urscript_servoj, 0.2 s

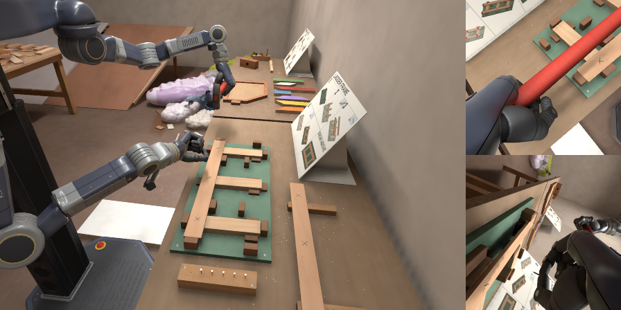R joints 35 18 -78 98 44 -29 -104, 482 110 99, 89 32 -33, -34 94 1, 0, tips 18 40 106, 20 51 108, 7 45 65, -10 43 57, -22 41 52. L joints 69 74 -65 68 82 -98 -12, 456 436 164, -46 -16 -88, -88 23 41, 0, tips 35 -65 102, 21 -42 64, 6 -40 64, -10 -36 60, -22 -34 57. Torso joints 551. Base. Camera 616 -606 573, -7 83 -55, 99 10 3
servoj([0.6049, 0.3223, -1.3573, 1.7050, 0.7692, -0.5045, -1.8102]) # right
rq_move(255) # right
set_thumb([0.018, 0.040, 0.106]) # right
set_index([0.020, 0.051, 0.108]) # right
set_middle([0.007, 0.045, 0.065]) # right
set_ring([-0.010, 0.043, 0.057]) # right
set_little([-0.022, 0.041, 0.052]) # right
servoj([1.2112, 1.2924, -1.1355, 1.1858, 1.4333, -1.7082, -0.2047]) # left
rq_move(255) # left
set_thumb([0.035, -0.065, 0.102]) # left
set_index([0.021, -0.042, 0.064]) # left
set_middle([0.006, -0.040, 0.064]) # left
set_ring([-0.010, -0.036, 0.060]) # left
set_little([-0.022, -0.034, 0.057]) # left
set_torso([0.551])
set_base([0.000, 0.000, 0.0000])

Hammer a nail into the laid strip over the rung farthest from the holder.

servoj([0.3716, 0.3820, -1.2562, 1.6226, 0.7013, -0.4250, -1.7061]) # right
set_thumb([0.019, 0.046, 0.103]) # right
set_index([0.020, 0.047, 0.105]) # right
set_middle([0.007, 0.045, 0.063]) # right
set_ring([-0.011, 0.043, 0.056]) # right
set_little([-0.021, 0.041, 0.052]) # right
servoj([1.2127, 1.2901, -1.1281, 1.1774, 1.4454, -1.7104, -0.2116]) # left
set_thumb([0.035, -0.066, 0.102]) # left
set_index([0.022, -0.047, 0.057]) # left
set_middle([0.006, -0.047, 0.059]) # left
set_ring([-0.011, -0.043, 0.053]) # left
set_little([-0.022, -0.041, 0.049]) # left
